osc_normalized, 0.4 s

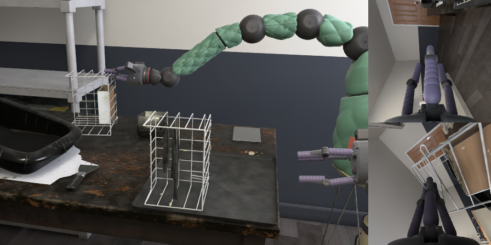R 703 -791 250, 74 -68 1, 1 0 -100, 6. L 685 149 237, 67 -73 -16, -47 -24 -85, 45. Camera 1267 597 555, -52 -79 -32, -84 55 2

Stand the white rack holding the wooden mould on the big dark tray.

[-0.006, -0.002, 0.386, 0.000, 0.000, 0.000, 0.99, 0.000, 0.000, 0.000, 0.000, 0.000, 0.000, 0.12]
